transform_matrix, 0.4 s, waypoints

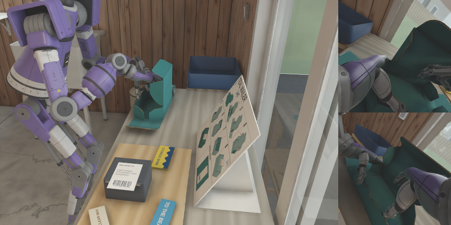R 425 -28 91, 16 8 -98, 89 41 18, 84, tips 15 -3 124, 24 96 126, 7 96 125, -10 41 66. L 452 68 54, 15 -87 -46, -97 -23 11, 96, tips 19 37 106, 21 -130 107, 4 -130 108, -12 -131 104. Base. Camera 650 -1244 646, -9 88 -47, 99 11 1
right matrix: -0.422 0.892 0.160 0.425 0.906 0.415 0.080 -0.028 0.005 0.179 -0.984 0.091; gripper: 0.084; thumb: 0.015 -0.003 0.124; index: 0.024 0.096 0.126; middle: 0.007 0.096 0.125; ring: -0.010 0.041 0.066
left matrix: 0.205 -0.967 0.154 0.452 -0.430 -0.231 -0.873 0.068 0.879 0.113 -0.463 0.054; gripper: 0.096; thumb: 0.019 0.037 0.106; index: 0.021 -0.130 0.107; middle: 0.004 -0.130 0.108; ring: -0.012 -0.131 0.104
base: 0.000 0.000 0.000

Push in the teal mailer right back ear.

right matrix: -0.524 0.604 0.601 0.465 0.852 0.368 0.373 -0.019 0.004 0.707 -0.707 0.092; gripper: 0.082; thumb: 0.015 -0.001 0.125; ring: -0.010 0.040 0.065
left matrix: 0.176 -0.971 0.162 0.452 -0.441 -0.225 -0.869 0.066 0.880 0.082 -0.467 0.045; thumb: 0.002 0.034 0.106; index: 0.021 -0.129 0.108
